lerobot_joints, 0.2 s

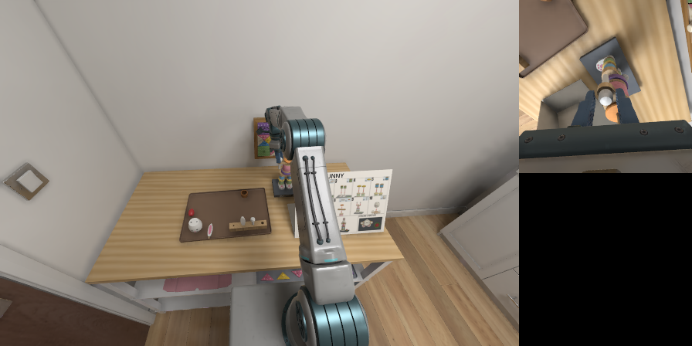R joints -3 52 1 62 -10 72 -59, 698 -2 979, -8 -16 -98, 91 -42 -1, 30. Torso joints 547. Base. Camera 5 145 1562, 71 -5 -70, -7 -100 0
{"j1.pos": -2.6, "j2.pos": 51.5, "j3.pos": 0.6, "j4.pos": 62.1, "j5.pos": -9.9, "j6.pos": 71.8, "j7.pos": -58.7, "grip.pos": 27, "t1.pos": 547.2, "forward.pos": 0.0, "left.pos": 0.0, "turn_left.pos": 0.0}

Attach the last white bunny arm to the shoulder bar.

{"j1.pos": -2.6, "j2.pos": 51.1, "j3.pos": 0.7, "j4.pos": 61.6, "j5.pos": -9.9, "j6.pos": 72.7, "j7.pos": -58.9, "grip.pos": 27, "t1.pos": 547.2, "forward.pos": 0.0, "left.pos": 0.0, "turn_left.pos": 0.0}
